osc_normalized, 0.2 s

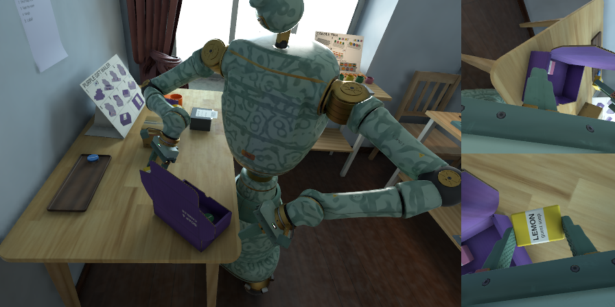R 406 -231 865, 42 -13 -90, -30 -95 0, 65. L 427 173 886, 40 -61 -69, -3 -76 65, 0. Base. Camera 842 350 1516, -67 -42 -61, -59 80 11

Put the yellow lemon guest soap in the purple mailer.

[0.026, 0.286, 0.002, 0.015, 0.009, 0.151, -0.01, 0.000, 0.000, 0.000, 0.000, 0.000, 0.000, 1.00, 0.000, 0.000, 0.000]
